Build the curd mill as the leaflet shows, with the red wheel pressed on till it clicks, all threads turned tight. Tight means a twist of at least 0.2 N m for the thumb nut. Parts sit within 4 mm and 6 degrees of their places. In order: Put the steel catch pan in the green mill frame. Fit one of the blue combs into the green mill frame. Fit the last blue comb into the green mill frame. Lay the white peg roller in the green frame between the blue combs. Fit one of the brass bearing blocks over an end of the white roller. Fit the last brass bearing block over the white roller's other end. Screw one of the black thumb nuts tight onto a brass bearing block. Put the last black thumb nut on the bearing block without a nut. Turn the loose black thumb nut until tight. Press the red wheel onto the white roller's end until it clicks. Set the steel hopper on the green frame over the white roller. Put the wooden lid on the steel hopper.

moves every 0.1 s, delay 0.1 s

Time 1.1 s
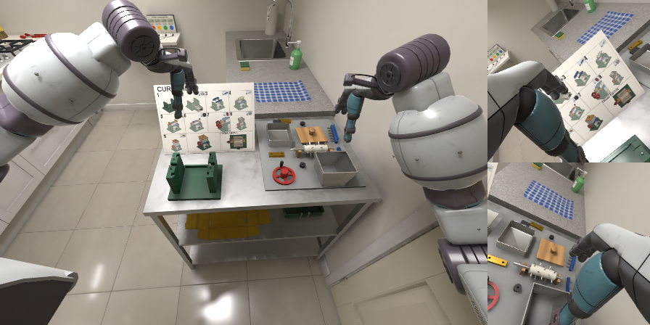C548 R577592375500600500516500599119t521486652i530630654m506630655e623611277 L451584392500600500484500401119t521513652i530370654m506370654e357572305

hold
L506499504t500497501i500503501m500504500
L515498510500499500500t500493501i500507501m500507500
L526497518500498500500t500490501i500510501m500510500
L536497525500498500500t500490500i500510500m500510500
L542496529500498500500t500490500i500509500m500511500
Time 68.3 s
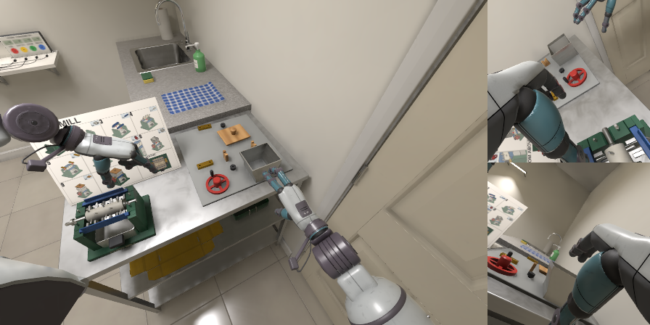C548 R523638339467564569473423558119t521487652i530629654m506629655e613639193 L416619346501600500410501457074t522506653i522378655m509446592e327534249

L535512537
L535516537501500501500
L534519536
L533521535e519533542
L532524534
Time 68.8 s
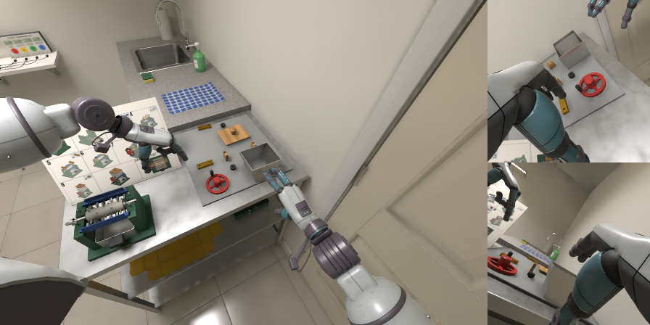C548 R523638339467564569473423558119t521487652i530629654m506629655e613639193 L435628365501600499410500457074t522506653i522378655m509446592e335556274

L532525533
L531528531
L530528531
L528529530
L524528526
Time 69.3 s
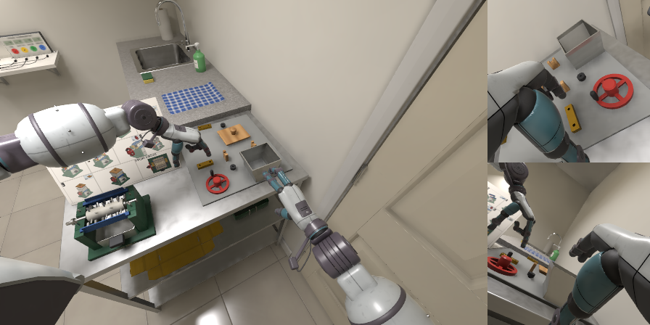C548 R523638339467564569473423558119t521487652i530629654m506629655e613639193 L451642383501600499410500457074t522506653i522378655m509446592e349572294

L516524518
L509517510
L503509503
hold
hold
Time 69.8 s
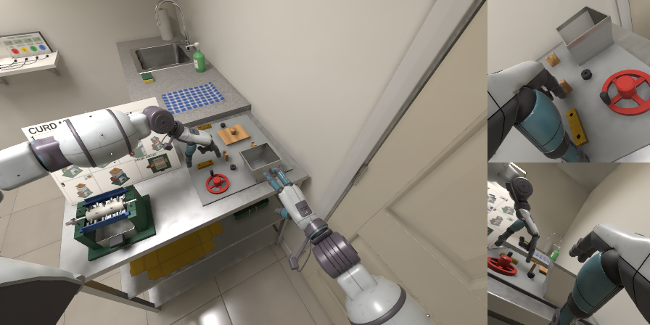C548 R523638339466564569473423558119t521487652i530629654m506629655e613639193 L457650389501600500410501457074t522506653i522378655m509446592e355578299

hold
L500502500500499500500t500498500i500502500
L500504499t500494500i500506500
L500505498t500491500i500509500
L500506499t500490500i500510500
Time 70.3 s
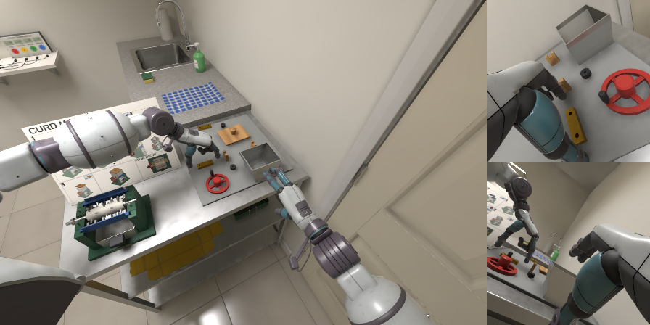C548 R523638339466564569473423558119t521487652i530629654m506629655e613639193 L456651388501600500410501456064t522500653i522385655m509446592e354578298

L500506500t500498500i500502500
L500507500t500489500i500511500m500500498
L500507500t500498500i500502500m500500501
L500507500t499500500
L500505500t500501500i500498500e500498502
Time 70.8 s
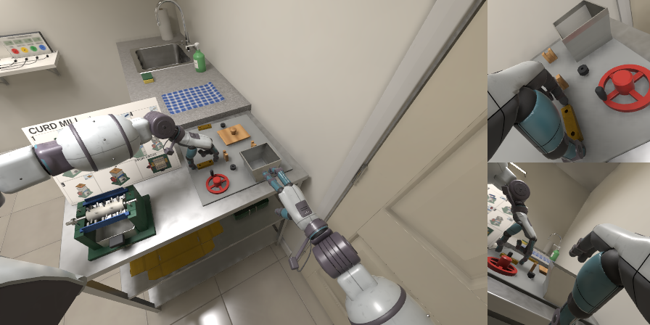C548 R523638339466564569473423558119t521487652i530629654m506629655e613639193 L456655388501600500410501456053t522492654i522392655m509446593e355580298

L500504500
hold
hold
Lt500496500i500504500m500500499
Lt500489500i501511500m500500496
Lt499499500i499501500m499500500
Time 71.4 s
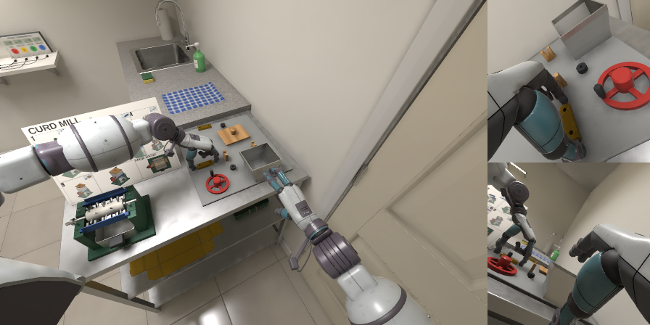C548 R523638339466564569473423558119t521487652i530629654m506629655e613639193 L456656388501600500410501456051t522491654i522393655m509446593e355579299

Lt499499500i499499500
Lt500496499i500505499m500500501
Lt501485499i502516499m500500497
Lt501478497i502523497m500500496
Lt501478497i502523497m500500496
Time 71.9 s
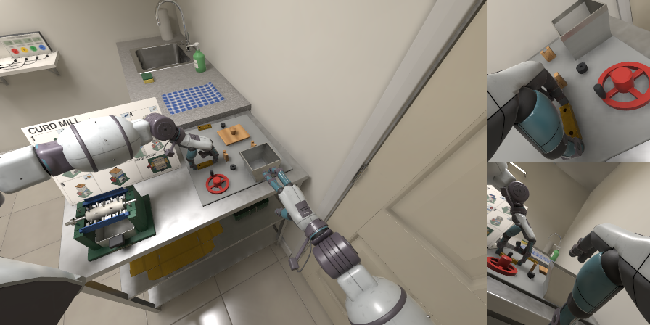C548 R523638339466564569473423558119t521487652i530629654m506629655e613639193 L456656388501600500410501456041t522485653i522400655m508446590e355579299

L500498500t501475496i502525496m500500496
L499488499m501500496
L497477497500501500500m501500496
L487469488500507500500i504525497m500500496
L477468477500514500500
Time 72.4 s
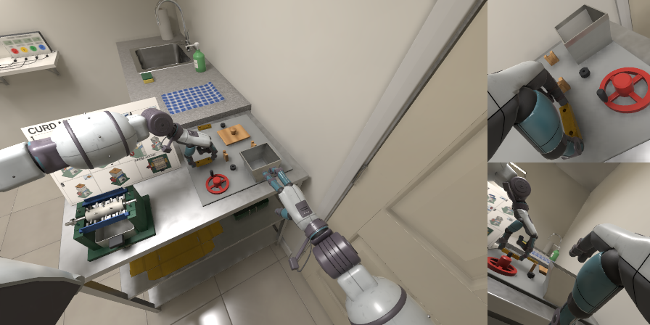C548 R523638339466564569473423558119t521487652i530629654m506629655e613639193 L454647385501600501408501460041t521484653i521400654m509446583e352575296

L469469471500517500500t501476497m500500496
L466471468499519500500
L465473468499519500500
L466474468499520500500m500499499
L466475468498520501500
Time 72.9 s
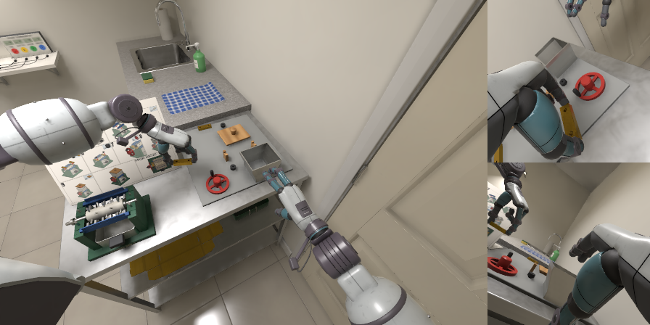C548 R523638339466564569473423558119t521487652i530629654m506629655e613639193 L437632369501600502400501493041t521484653i522400655m509445579e340563283

L466475468498520501500
L466477468498519500500
L466478468498519500500
L466481468499520500500
L466483468499520501500
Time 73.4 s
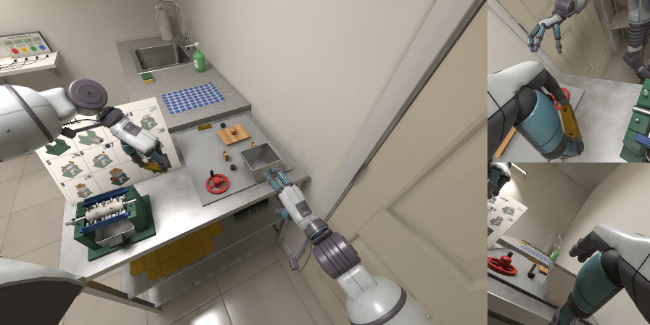C548 R523638339466564569473423558119t521487652i530629654m506629655e613639193 L418620352501600502404500529041t521484653i522400655m509445579e333552271

L466485468498520501500
L466487467498519501500
L465489468498519500500
L465491468499520500500t503475496i502525496
L466493468499520501500
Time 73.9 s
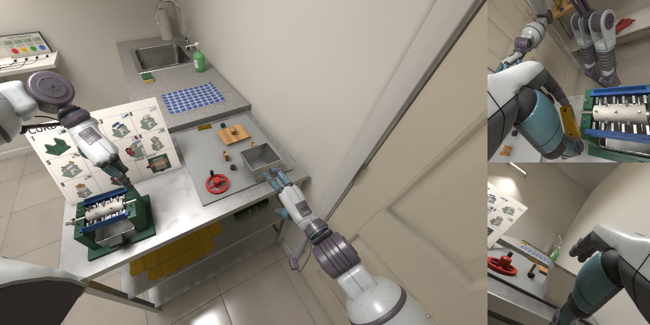C548 R523638339466564569473423558119t521487652i530629654m506629655e613639193 L400613335501600501421500561041t521484653i522400655m509445579e329541259

L466494467499520501500
L466496467498519501500
L466499468498519501500e497483479
L467505469499519501500e498486480
L470512472499517501500
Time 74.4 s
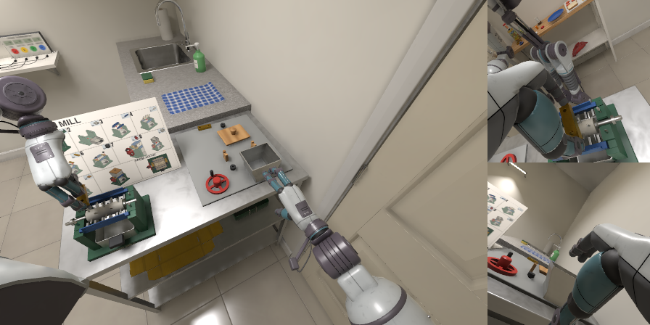C548 R523638339466564569473423558119t521487652i530629654m506629655e613639193 L382613317501600501448500585041t522484653i521400655m509445579e326531246

L480518481499511501500
L491521492499505500500
L498514499t500475496
hold
L500500500500500501500
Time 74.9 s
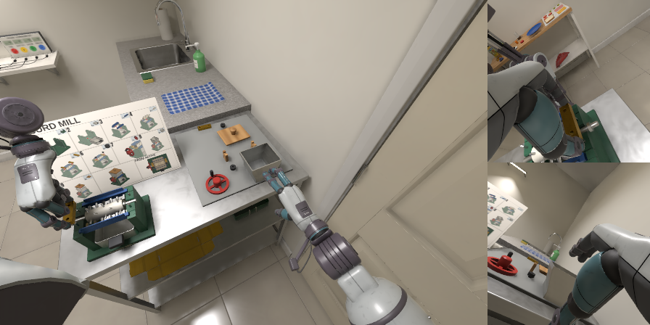C548 R523638338466564569473423558119t521487652i530629654m506629655e613639192 L377620312501600500457501590041t522484653i521400655m509445579e326529244

hold
hold
L499501501500501499500
L498502502501501498500
L498504502501501499500
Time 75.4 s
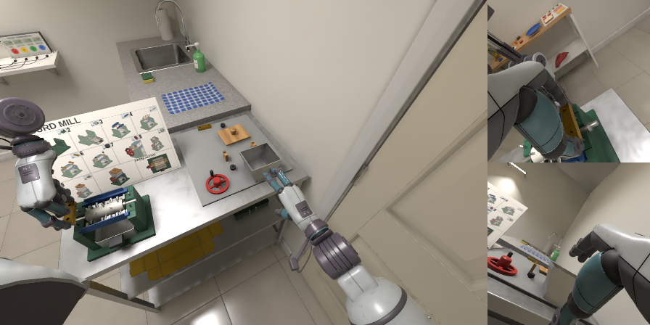C548 R523638338466564569473423558119t521487652i530629654m506629655e613639193 L376621312502600500458500591041t521484653i521400655m509445579e326529244

L499504500
L500505500
L500504500
L500504500
L500505500
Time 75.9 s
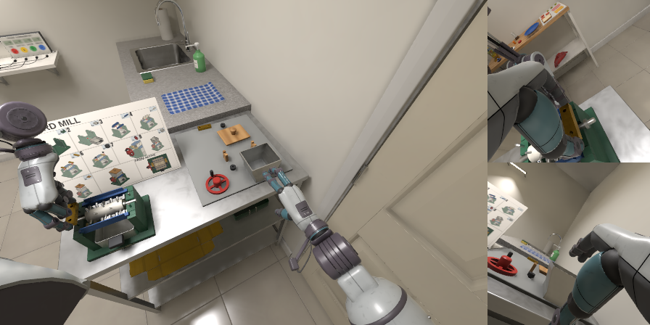C548 R523638339466564569473423558119t521487652i530629654m506629655e613639193 L376623313502600501458500591041t521484653i521400655m509445579e326530245

L500505500
L500505500
L500504500
L501504500
L501505500
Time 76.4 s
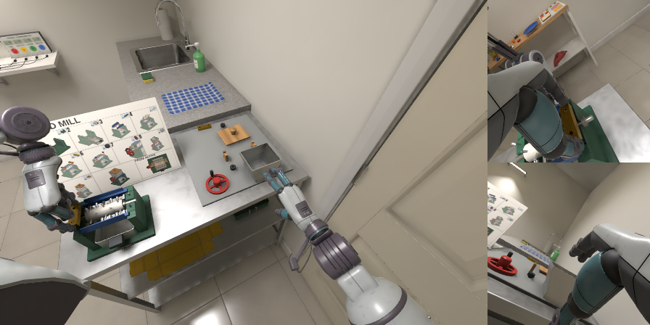C548 R523638339466564569473423558119t521487652i530629654m506629655e613639193 L376626313502600501458500591041t521484653i521400655m509445579e326531246

L500505499
L500505499
L500504500
L500503500
hold
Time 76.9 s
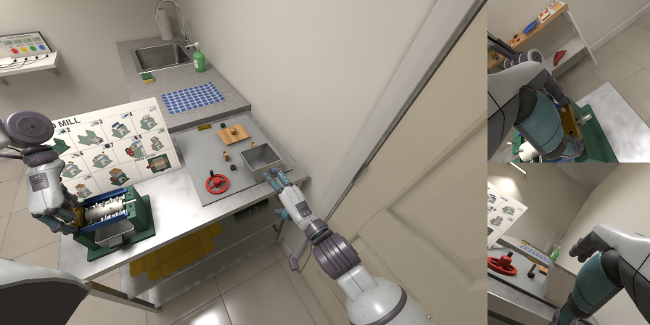C548 R523638339466564569473423558119t521487652i530629654m506629655e613639193 L376629313502600501458500591041t521484653i521400655m509445579e326531246

hold
hold
R492494503 Lt500488499i502513499
R484487507 Lt500499500i500500501
R475480512 Lt500501500i500499500
R469475515 Li500499500
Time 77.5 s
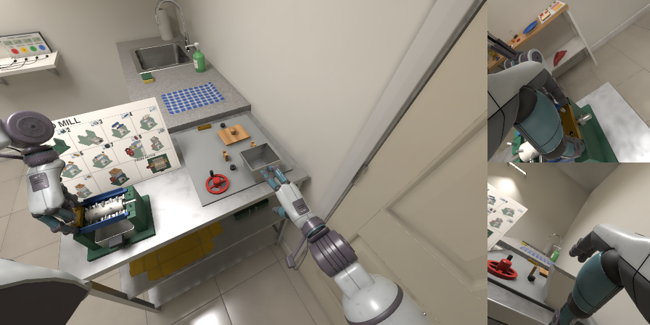C548 R518634341467564569473423558119t521487652i530629654m506629655e609642199 L376629313502600500458500591044t521486653i521399655m509445579e326532247

R465472516
R463470516 L500499500t501500500i500499500
R463470516 L500490500t500504500i500495500m500500501
R464470516 L501479501500499500500t500505500i500494500m500501506
R464470516 L506470505500496500500i501496500m500500507
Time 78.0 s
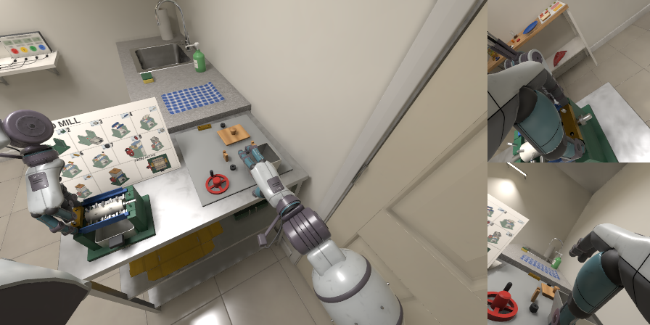C548 R499619349467564569473423558119t521487652i530629654m506629655e594650220 L376626313502600501458500591048t522489653i521396655m509445580e326530245

R463471517e467506544 L512467510500492500500t500501500i501499500m500500507
R464471517 L519475516500487500500t500499500m500500507
R464471517 L523486522500484500500i500501500m500501506
R465473516e466499541 L526492524500483500500
R467474515e481492547 L526491524500482499500m500500502
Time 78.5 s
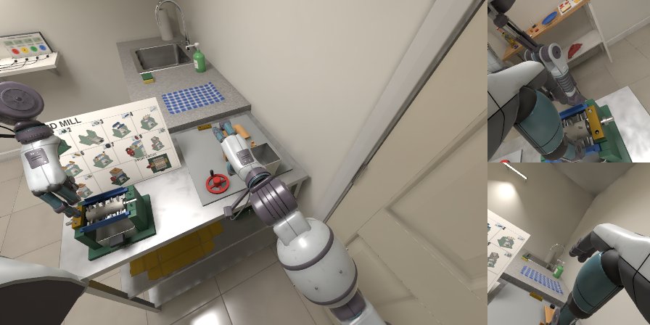C548 R479604359467564569473423558119t521487652i530629654m506629655e575652244 L385613321501600501440500580050t521491653i522394655m509446591e327533249

R475479511e489490539 L526490524500481499500
R484486508 L527491524500482500500
R492492504 L528490523501482500500
R497498500 L527491523501482499500
L527490523501482499500
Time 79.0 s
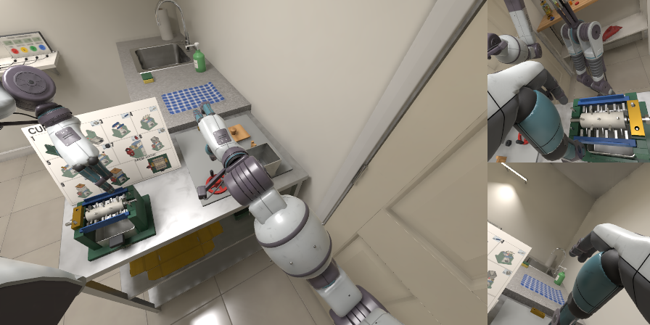C548 R469596363467564569473423558119t521487652i530629654m506629655e570650256 L399608334500600501417500555050t521491653i521394655m509446592e328539256

L526491523501482499500
L526491524501482499500
R500500500500500499500 L526491524500482500500
L526491523500482500500
L524491521501483500500
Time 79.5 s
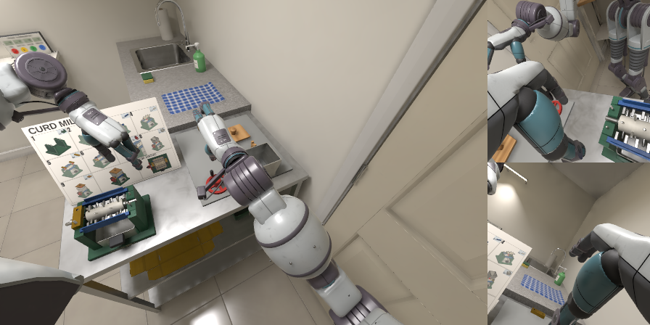C548 R469596363467564569472423558119t521487652i530629654m506629655e570650256 L414603346500600500403500525050t521491653i521394655m509446592e330544264

L519493517502487500500
L513496511501491499500
R500500500 L507498506
hold
L500500500501500500500
